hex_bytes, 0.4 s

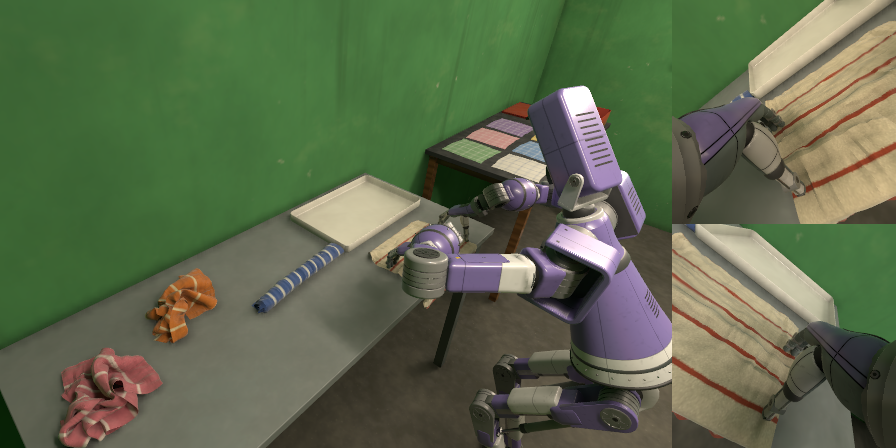R 475 834 1215, -1 100 0, -76 -1 65, 93, tips 15 -8 124, 21 100 126, 4 101 125, -13 101 122. L 271 834 992, -1 100 1, 75 1 -66, 94, tips 14 8 124, 21 -100 125, 4 -102 125, -13 -101 122. Base. Camera 1702, 3 56 83, 100 -5 0

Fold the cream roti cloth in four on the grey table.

8007FF81B80080080006A8008008008008008008008008008008008007FC80481E80080080005E800800800800800800800800800800800800800800800
